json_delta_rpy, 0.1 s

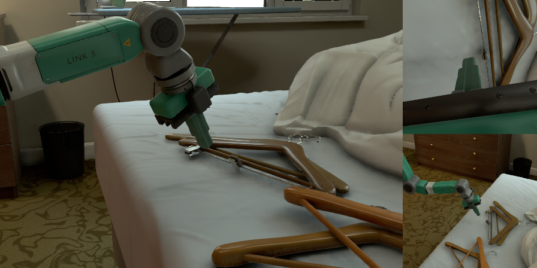R 535 140 70, 42 18 -89, 82 35 45, 0. Camera 274 -601 309, 31 91 -28, 94 -33 -1

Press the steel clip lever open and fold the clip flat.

{}
